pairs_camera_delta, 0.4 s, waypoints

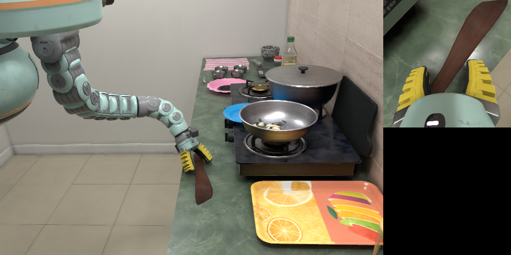R 27 132 1246, 49 87 -10, -72 33 -61, 62. Camera 670, -5 -90 -43

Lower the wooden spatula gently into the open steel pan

position x=-9 y=+4 z=+0 grip=-7
